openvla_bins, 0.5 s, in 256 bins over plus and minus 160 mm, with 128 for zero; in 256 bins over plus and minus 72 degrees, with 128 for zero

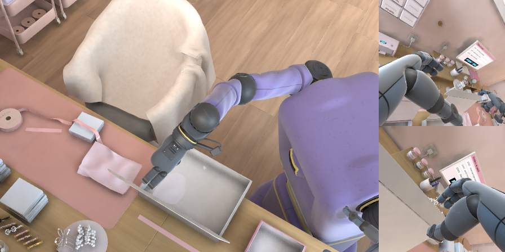R -83 125 1034, -45 47 76, -55 52 -65, 48, tips 17 9 106, 26 72 107, 7 72 107. L 317 228 858, -83 -36 42, 49 -83 25, 83, tips 17 11 104, 26 -92 107, 7 -92 107. Camera 1287, 8 -55 -83

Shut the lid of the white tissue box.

115 164 143 128 128 128 150 128 128 128 128 128 128 128 128 128 128 128 128 128 128 128 255 128 128 128 128 128 128 128 128 128
